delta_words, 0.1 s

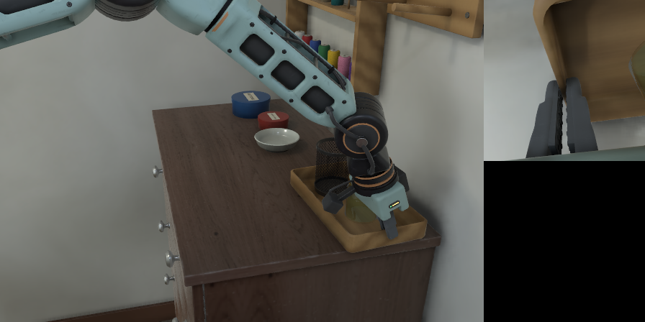R 245 474 681, 34 93 11, -30 0 95, 5. Camera 487, -1 43 90, 100 1 0

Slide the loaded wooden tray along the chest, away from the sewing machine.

R left 26 away 8 tipaway 0 close 5
